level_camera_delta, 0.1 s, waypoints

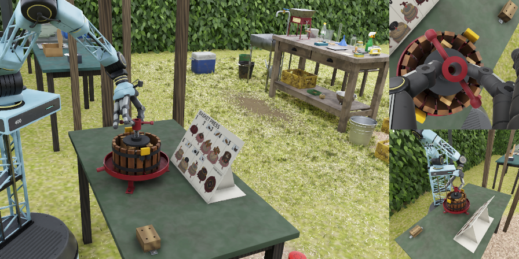R -223 634 1588, 40 80 -44, -54 -19 -82, 32, tips 0 -30 175, 30 97 176, 0 26 177, -30 103 174. Base. Camera 909, 2 38 92, 100 -6 0

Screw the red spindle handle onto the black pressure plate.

R499502499500501500485t500525491i500500500m500465485r500505496 B499500500
